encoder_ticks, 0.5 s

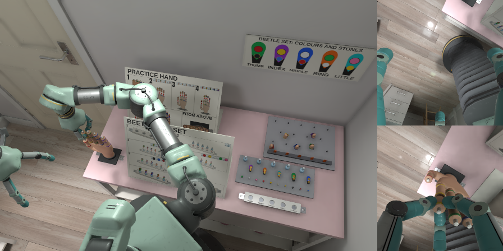R joints 90 20 -79 75 -137 124 -21, 583 -103 213, 2 1 -100, -84 -54 -3, 10, tips 0 -14 145, 11 6 145, -12 6 145. L joints 121 26 -90 96 -104 125 -61, 440 100 398, 0 0 -100, 0 -100 0, 142, tips 0 82 147, 71 -41 147, -71 -41 147. Torso joints 370. Base. Camera -131 -108 1149, 41 -28 -87, -68 -73 -8
3071,2274,1155,2907,490,3458,1812,10,0,-14,145,11,6,145,-12,6,145,3427,2346,1029,3145,861,3472,1356,142,0,82,147,71,-41,147,-71,-41,147,370,0,0,2048

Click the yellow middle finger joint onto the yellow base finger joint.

3072,2273,1151,2905,493,3458,1812,17,0,9,131,-17,-12,123,16,-11,123,3427,2346,1028,3144,861,3472,1355,142,0,82,147,71,-41,147,-71,-41,147,370,0,0,2048
